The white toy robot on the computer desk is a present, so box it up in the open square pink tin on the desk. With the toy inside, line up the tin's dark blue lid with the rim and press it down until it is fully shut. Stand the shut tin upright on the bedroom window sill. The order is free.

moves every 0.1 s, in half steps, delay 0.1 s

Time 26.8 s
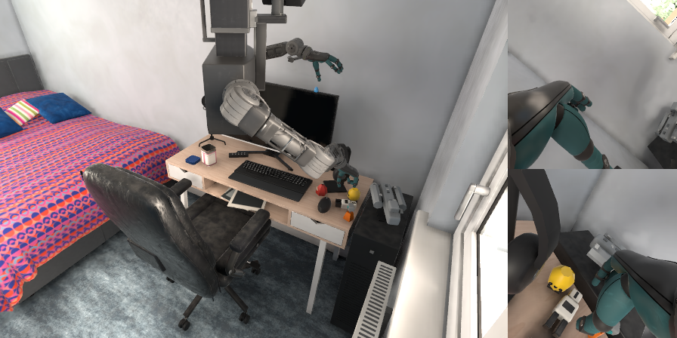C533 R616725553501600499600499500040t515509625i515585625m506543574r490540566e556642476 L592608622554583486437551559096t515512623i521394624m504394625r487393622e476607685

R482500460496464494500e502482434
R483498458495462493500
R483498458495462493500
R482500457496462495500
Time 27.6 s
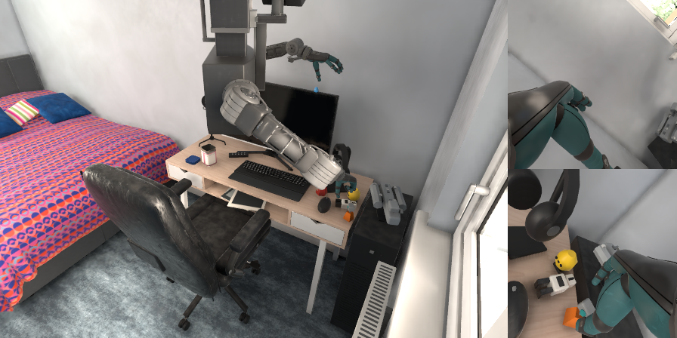C533 R609724536513599496586491550040t515509625i515585625m506543574r490540566e554634451 L592608622554583486437551559096t515512623i521394624m504394625r487393622e476607685

R482500457496462494500e493468452
R482500457496464495500e490470454
R482500457494464495500e490470459
R482498460496464494500e490470461
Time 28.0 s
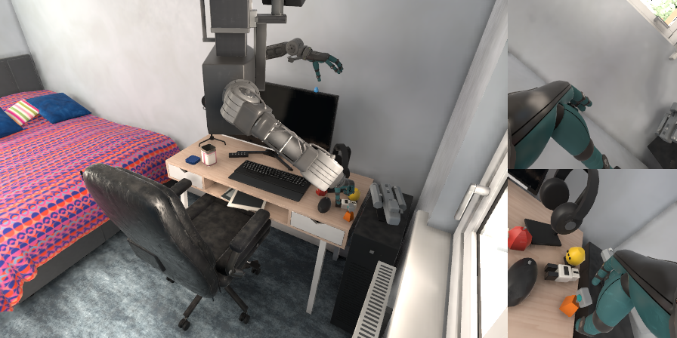C533 R605724527519598496569490571040t515509625i515585625m506543574r490540566e552628441 L592608622554583486437551559096t515512623i521394624m504394625r487393622e475607685

R483500462496466494500
R488500467496474495500
R491498478497480496500
R495500488
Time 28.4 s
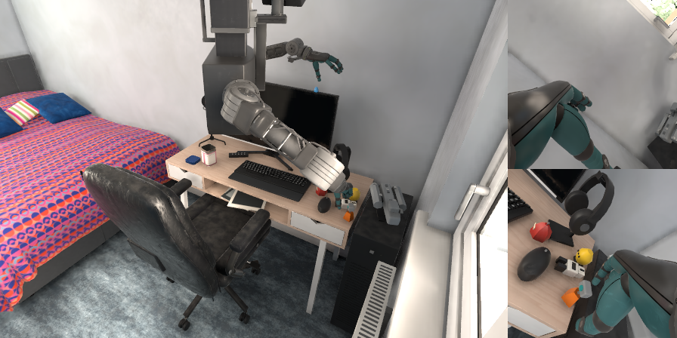C533 R603724521523597498553489584040t515509625i515585625m506543574r490540566e550623436 L592608622554583486437551559096t515512623i521394624m504394625r487393622e476607685

hold
hold
hold
B500500501
B502498509
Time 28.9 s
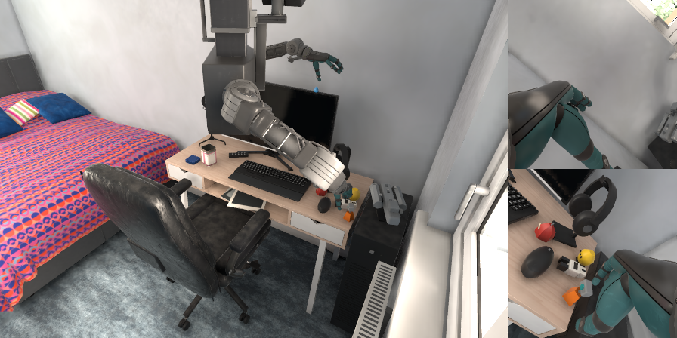C533 R603724520523597498552489585040t515509625i515585625m506543574r490540566e550623435 L592608622554583486437551559096t515512623i521394624m504394625r487393622e476607685

B507495525
B512493544
B517490558
L500500500 B519487567
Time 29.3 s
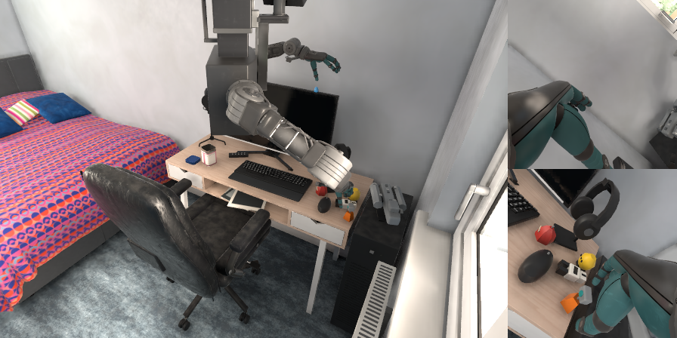C533 R608724528523597500545489589040t515509625i515585625m506543574r490540566e566623441 L588608629555583490432551553096t515512623i521394624m504394625r487393622e465607681

R499500497 B519486570
B517486567
B513487558
B510490543
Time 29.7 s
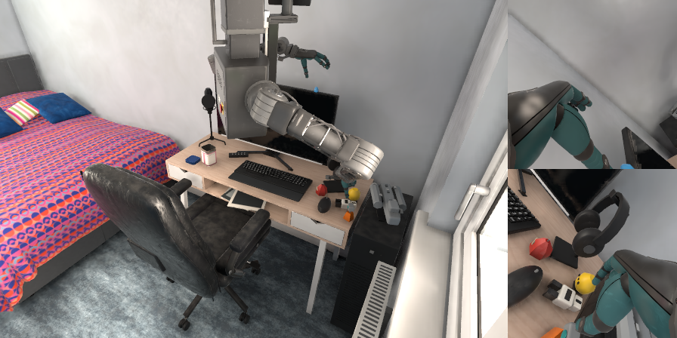C533 R616724547523597505527489596040t515509625i515585625m506543574r490540566e591623453 L577608642556583501424551539096t515512623i521394624m504394625r487393622e446607670

B506494525
hold
hold
hold
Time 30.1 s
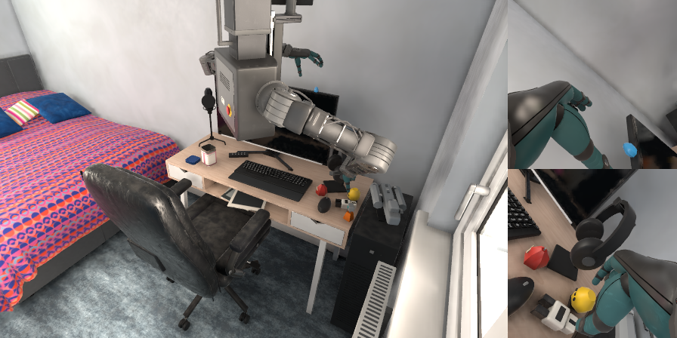C533 R617724553522597506521489597040t515509625i515585625m506543574r490540566e597623456 L573608645556583504421551534096t515512623i521394624m504394625r487393622e442607667

hold
hold
R501526503
R503554508
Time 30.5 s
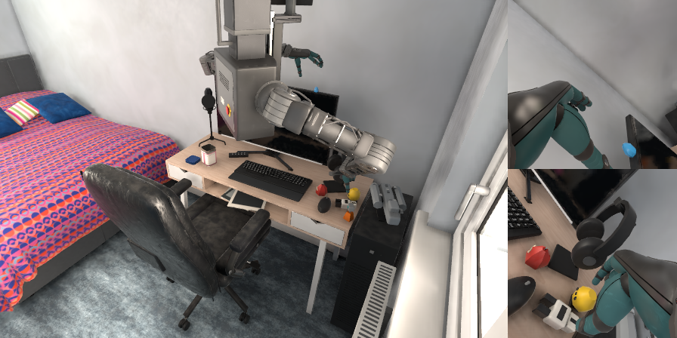C533 R617724553522597506521489597040t515509625i515585625m506543574r490540566e596624457 L573608645556583504421551534096t515512623i521394624m504394625r487393622e443607667

R500576513
R502582514
R502580510
R501572507
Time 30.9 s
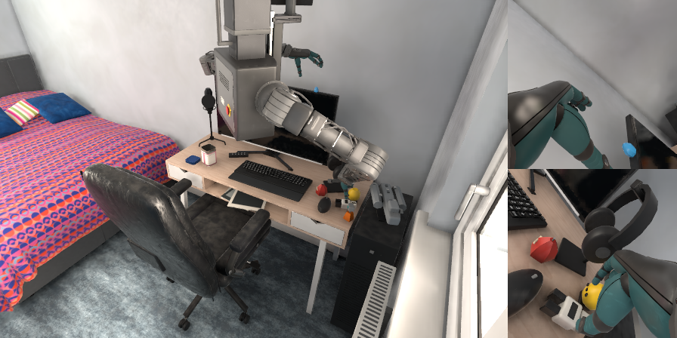C533 R618739556522597506521490597040t515509625i515585625m506543574r490540566e591637463 L573608646556583505421551534096t515512623i521394624m504394625r487393622e443607667

R501560503
R501548503
R500540500
R500534500
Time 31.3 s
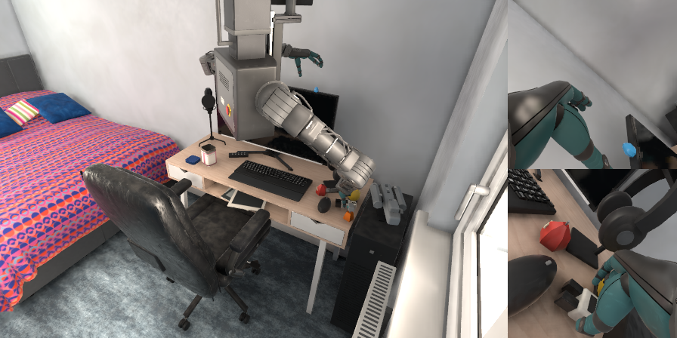C533 R618751556522597506521490597040t515509625i515585625m506543574r490540566e586645467 L573608646556583504421551534096t515512623i521394624m504394625r487393622e443607667

R500522500
hold
hold
hold
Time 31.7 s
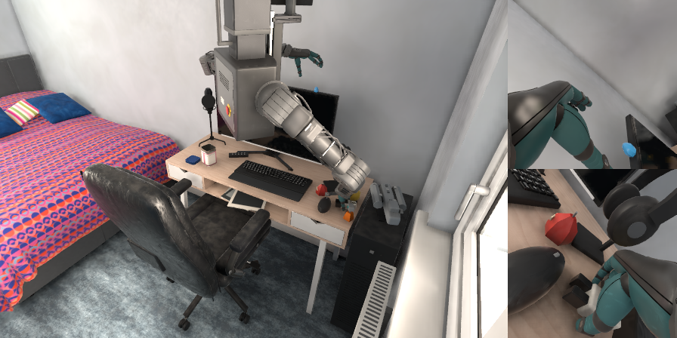C533 R618755556522597506521490597040t515509625i515585625m506543574r490540566e585647468 L573608646556583504421551534096t515512623i521394624m504394625r487393622e443607667

Rt500504500i500495500
hold
Rt500504500i500495500
Rt500503500i500495500
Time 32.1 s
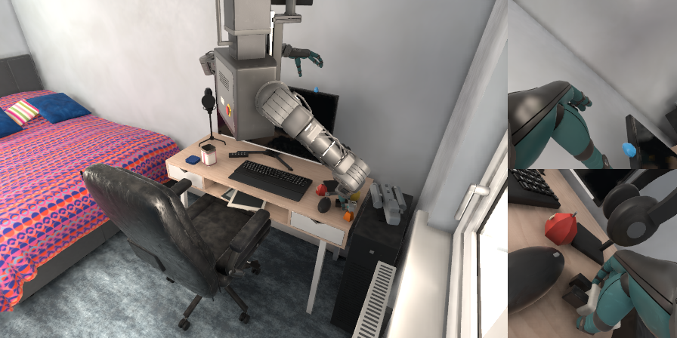C533 R618755556522597506521489597034t515512625i515581625m506543574r490540566e585647468 L573608646556583504421551534096t515512623i521394624m504394625r487393622e443607667

Rt500503500i500495500
Rt500503500i500495500
Rt500504500i500495500
Rt500504500i500495500
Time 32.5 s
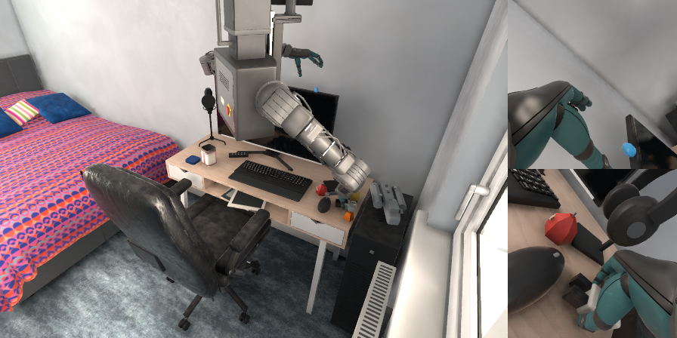C533 R618755556522597506521489597028t515516625i515575626m506543574r490540566e585647468 L573608646556583504421551534096t515512623i521394624m504394625r487393622e443607667

Rt500500499i500499500
Rt501509498i501491498m500500498r500500499
Rt501520496i502481495m500500497r500500497
Rt502526494i503475493m500500497
Rm500500497r500500497
Rt502527494i503475493m500500497r500500497
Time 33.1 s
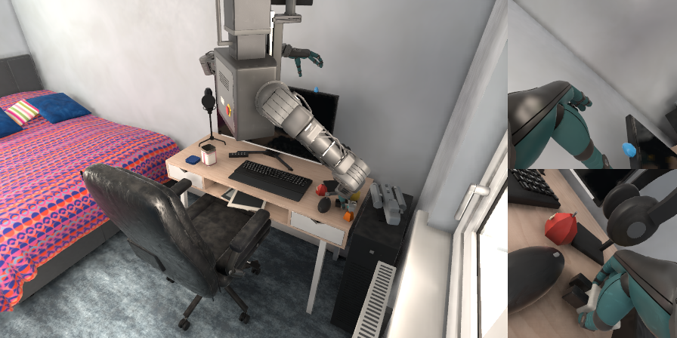C533 R618755556522597506521490597025t515518624i516573625m506543571r490540563e585647468 L573608646556583504421551534096t515512623i521394624m504394625r487393622e443607667

Rm500500497
Rm500500497r500500497
hold
R500494500m500500497r500501497
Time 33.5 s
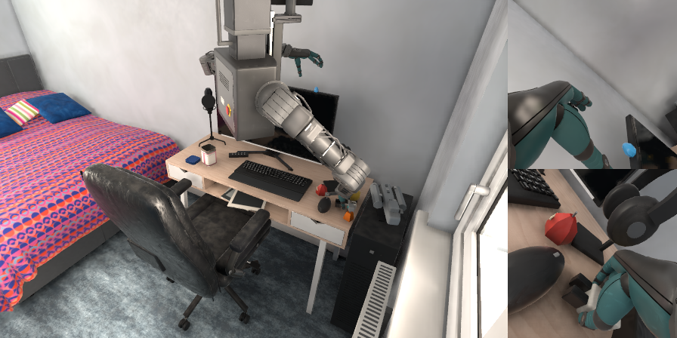C533 R618755556522597506521490597025t515518624i515573625m506544567r490541560e585647468 L573608646556583504421551534096t515512623i521394624m504394625r487393622e443607667

R500472500
R500446500m500500497r500501498
R500424496e540436473
R499414488m500501498r500501498
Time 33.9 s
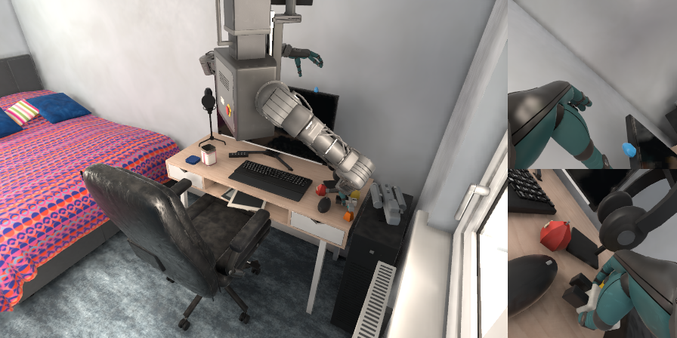C533 R618745556523597506521489597025t515518624i515573625m506544564r490542557e589640464 L573608646556583504421551534096t515512623i521394624m504394625r487393622e443607667

R497404480
R493400474499502502500
R494406472499512502500
R496424473500522500500
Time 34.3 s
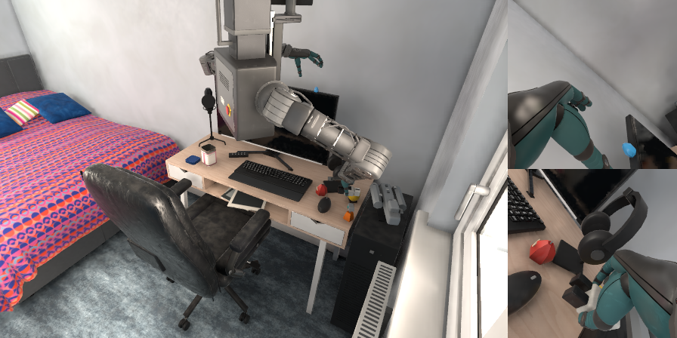C533 R617726551523597505524489596026t515518624i515573625m506545563r490543556e595625454 L573608645556583504421551534096t515512623i521394624m504394625r487393622e442607667

R493456478500530500500
R496484482500536500500e488510483
R497498485500538500500e488520492
R496500482498540499500
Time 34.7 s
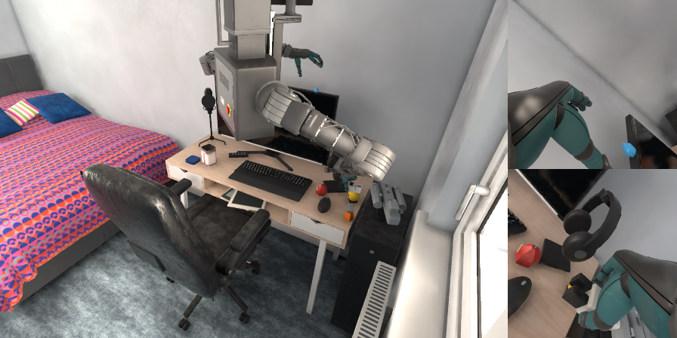C533 R616720547523597500546489588026t515518624i515573625m506545563r490543555e593626449 L573608646556583504421551534096t515512623i521394624m504394625r487393622e443607667

R493502478498540499500
R491502478500538500500
R488502476500538500500
R487502473500538500500
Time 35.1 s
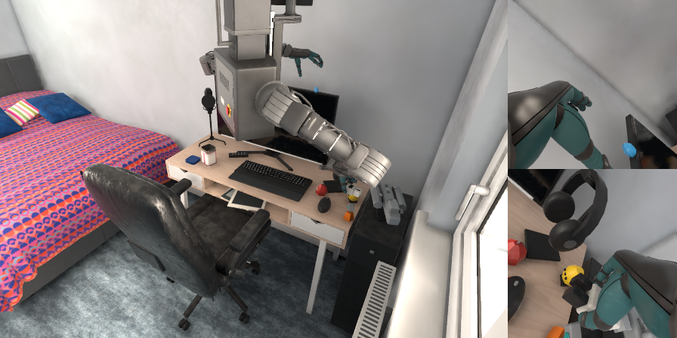C533 R614720542522597493569490572026t515518624i515573625m506545563r490543555e589631448 L573608646556583504421551534096t515512623i521394624m504394625r487393622e443607667

R482502473500538500500
R483502471500538500500e490518502
R480502469498538499500e491518504
R478502469498538499500e489518504
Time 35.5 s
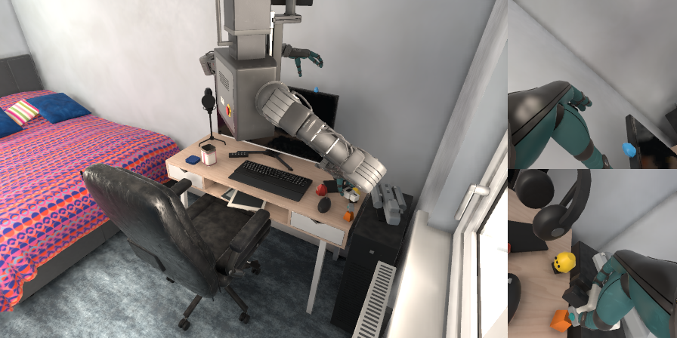C533 R611721536519597488586489551026t515518624i515573625m506545563r490543555e587635448 L573608646556583504421551534096t515512623i521394624m504394625r487393622e443607667

R473502469500538500500
R475502469500534500500
R479502476498528499500
R485500481498520499500
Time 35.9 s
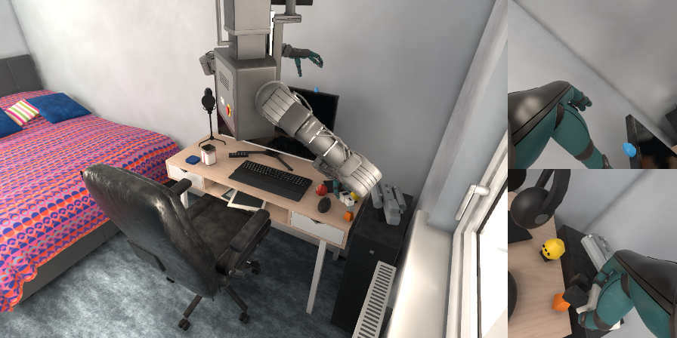C533 R606721530516597483595489529026t515518624i515573625m506545563r490543555e584639447 L573608646556583504421551534096t515512623i521394624m504394625r487393622e443607667

R491500491500510500500
R497500496500504500500
hold
hold
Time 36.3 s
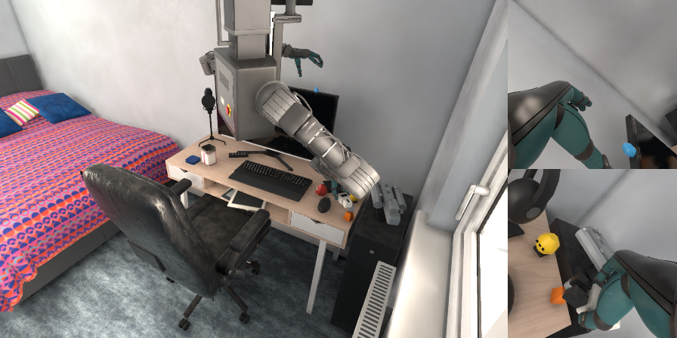C533 R605721528515597482597489524026t515518624i515573625m506545563r490543555e583640447 L573608646556583504421551534096t515512623i521394624m504394625r487393622e443607667

hold
B498503500
B495507500
B490512501
B486516502
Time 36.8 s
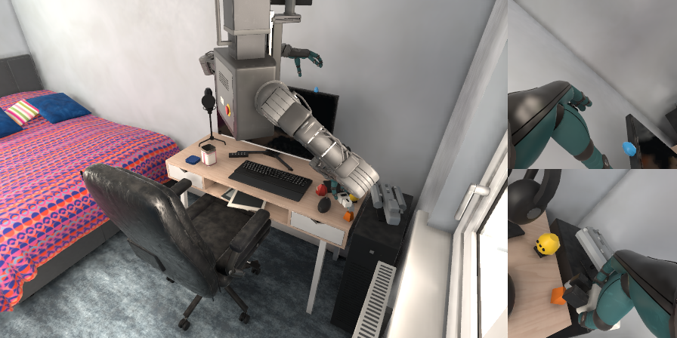C533 R603721530515597482597489524026t515518624i515573625m506545563r490543555e581640449 L572608647556583504421551534096t515512623i521394624m504394625r487393622e440607669

B482521502
B478526502
B474531503
B471535504
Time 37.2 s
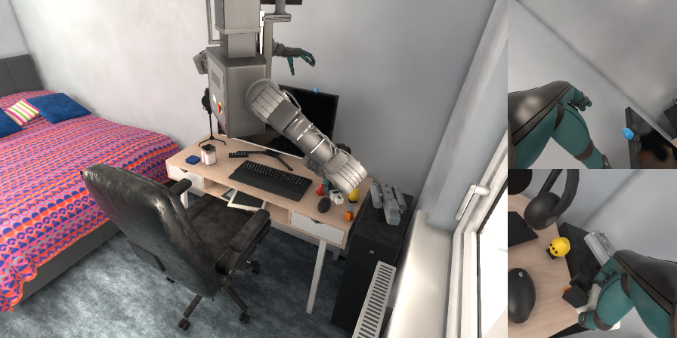C533 R593721536515597482596489524026t515518624i515573625m506545563r490543555e570640457 L561608653556583505421551534096t515512623i521394624m504394625r487393622e428607675

B468539504
B465543504
B462547504
B459550505
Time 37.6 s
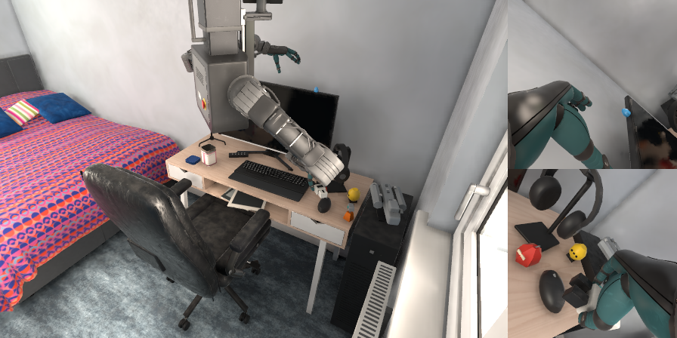C533 R575721549516597483596489526026t515518624i515573625m506545563r490543555e552640469 L541608665556583505421551533096t515512623i521394624m504394625r487393622e407607686

B457552505
B456555505
B455557505
B453559505
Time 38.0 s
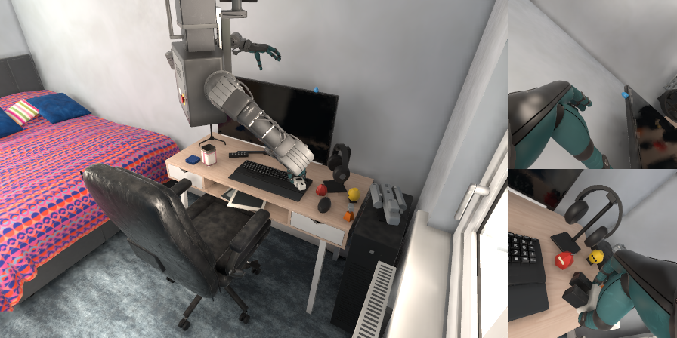C533 R551721565516597483596489527026t515518624i515573625m506545563r490543555e529640485 L516608681556583506420551532096t515512623i521394624m504394625r487393622e381607700

B452560506
B452561506
B453562506
B453562505
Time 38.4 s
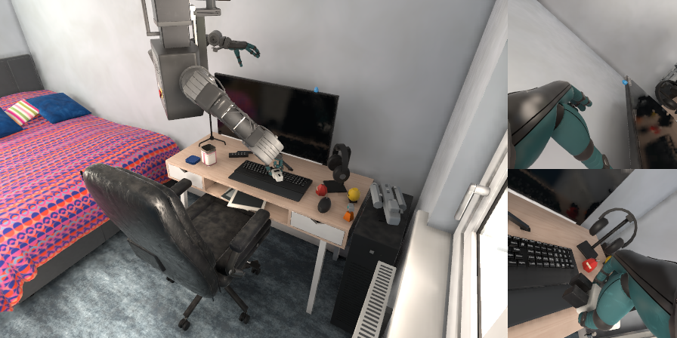C533 R524721583516597483595489529026t515518624i515573625m506545563r490543555e503640503 L487608698555583507420551530096t515512623i521394624m504394625r487393622e351607716

B453562505
B454561506
B455560506
B457558505
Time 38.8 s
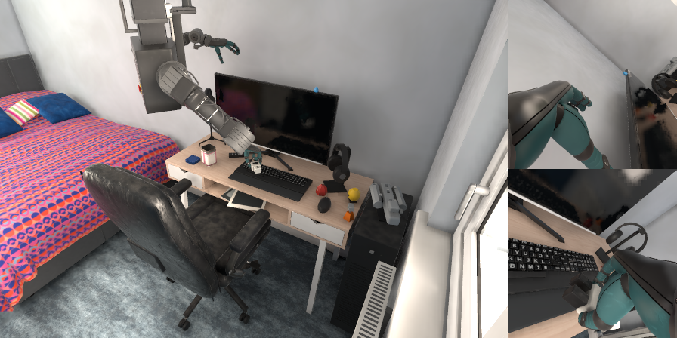C533 R500721599516597483595489530026t515518624i515573625m506545563r490543555e484640517 L461608714555583508419551529096t515512623i521394624m504394625r487393622e330607727

B459556505
B461553505
B463551505
B466548504
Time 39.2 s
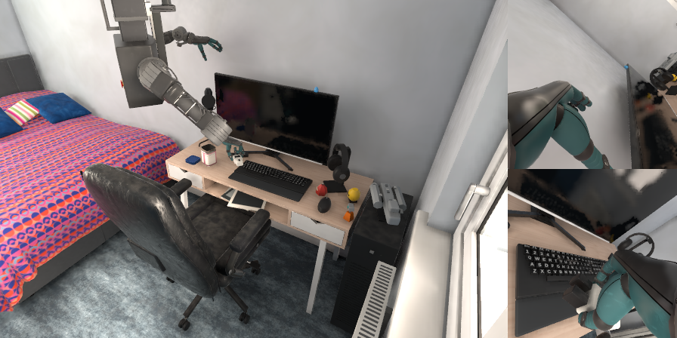C533 R472721617517597484594489531026t515518624i515573625m506545563r490543555e455640537 L432608732555583509419551528096t515512623i521394624m504394625r487393622e297607744

B469544504
B472539503
B475535503
B478531503
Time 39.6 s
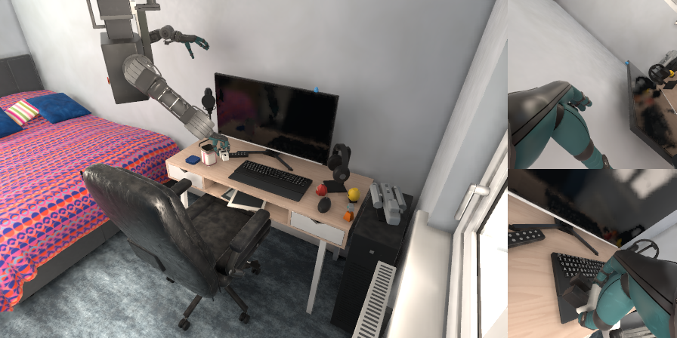C533 R454721630517597484594489532026t515518624i515573625m506545563r490543555e438640548 L412608743555583509418551527096t515512623i521394624m504394625r487393622e279607754

B482526503
B485521502
B489516501
B493511501
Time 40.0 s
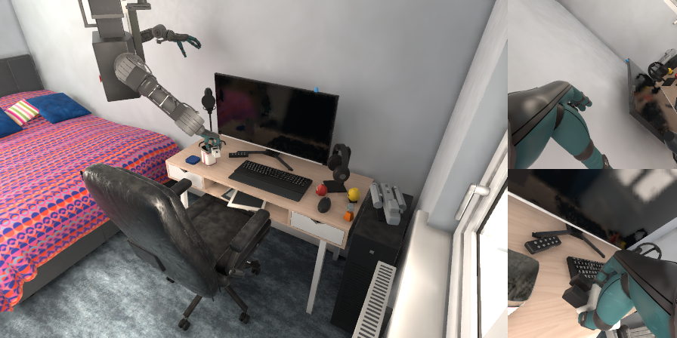C533 R443721637517597484594489533026t515518624i515573625m506545563r490543555e429640555 L401608750555583510418551526096t515512623i521394624m504394625r487393622e268607760

B497505501
Rt501526494r500501500
hold
hold
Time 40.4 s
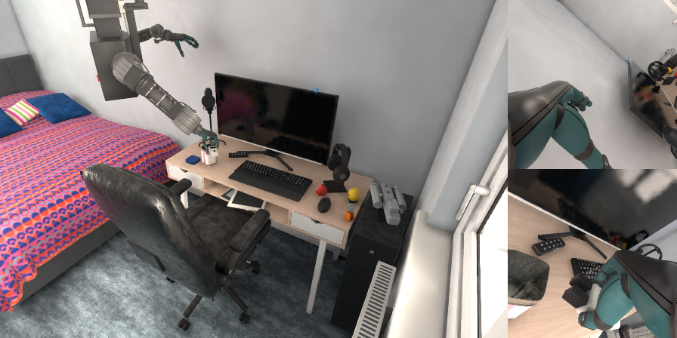C533 R441721638517597484594489533026t515518624i515573625m506545563r490543555e428640556 L399608752555583510418551526096t515512623i521394624m504394625r487393622e267607760

hold
hold
R500526500
R498556499
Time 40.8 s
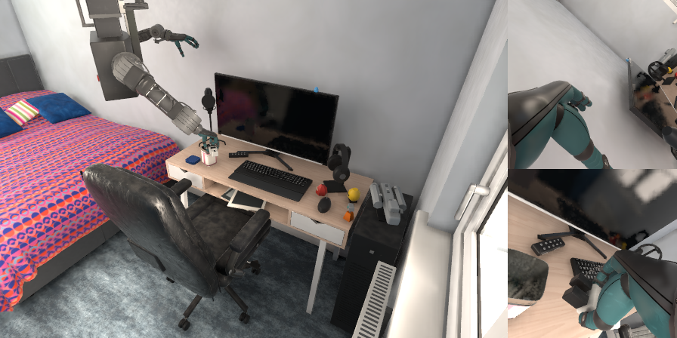C533 R442721638517597484594489533026t515518624i515573625m506545563r490543555e428640556 L399608752555583510418551526096t515512623i521394624m504394625r487393622e267607760

R496580498500502500500
R499584497e485532526
R499580497e485528529
R499572497e486526527
